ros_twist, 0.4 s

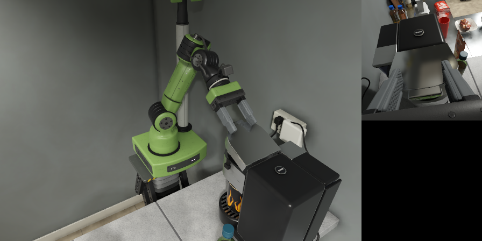R 464 30 1463, 83 0 -55, 0 -100 0, 61. Camera 922 -434 1897, -72 42 -55, 51 86 -1

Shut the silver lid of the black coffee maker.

twist: {linear: {x: -0.009, y: 0.000, z: -0.063}, angular: {x: 0.01, y: 0.09, z: 0.00}}
gripper: {position: 0.061}
